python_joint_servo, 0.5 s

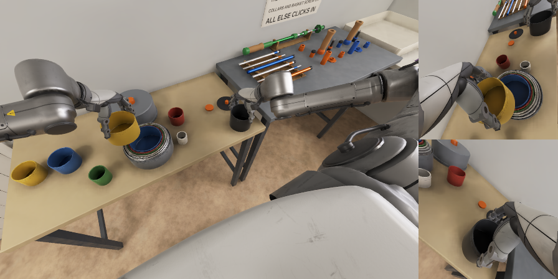R joints 22 89 -56 128 27 -39 67, 512 -399 76, 0 0 -100, 99 16 0, 91, tips 10 -5 133, 25 101 136, 6 105 135, -11 102 131. L joints 78 53 -81 122 59 -58 51, 586 48 185, -7 7 -99, -72 69 10, 103, tips 9 8 133, 25 -109 135, 7 -111 135, -11 -109 132. Torso joints 737. Base. Camera 118 -35 625, 50 -27 -82, -47 -88 0
right.servo_j([0.377, 1.554, -0.986, 2.231, 0.473, -0.685, 1.172])
right.gripper.move(0.091)
right.move_thumb(0.010, -0.005, 0.133)
right.move_index(0.025, 0.101, 0.136)
right.move_middle(0.006, 0.105, 0.135)
right.move_ring(-0.011, 0.102, 0.131)
left.servo_j([1.353, 0.920, -1.412, 2.136, 1.033, -1.010, 0.890])
left.gripper.move(0.103)
left.move_thumb(0.009, 0.008, 0.133)
left.move_index(0.025, -0.109, 0.135)
left.move_middle(0.007, -0.111, 0.135)
left.move_ring(-0.011, -0.109, 0.132)
torso.move(0.737)
base.move(0.000, 0.000, 0.000)

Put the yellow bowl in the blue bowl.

right.servo_j([0.380, 1.555, -0.986, 2.234, 0.477, -0.689, 1.171])
right.gripper.move(0.076)
right.move_thumb(0.009, 0.019, 0.134)
right.move_index(0.024, 0.090, 0.137)
right.move_middle(0.006, 0.097, 0.135)
right.move_ring(-0.011, 0.097, 0.132)
left.servo_j([1.372, 0.776, -1.425, 2.103, 1.024, -1.065, 0.938])
left.gripper.move(0.088)
left.move_thumb(0.008, -0.008, 0.135)
left.move_index(0.024, -0.097, 0.137)
left.move_middle(0.006, -0.102, 0.136)
left.move_ring(-0.010, -0.106, 0.131)
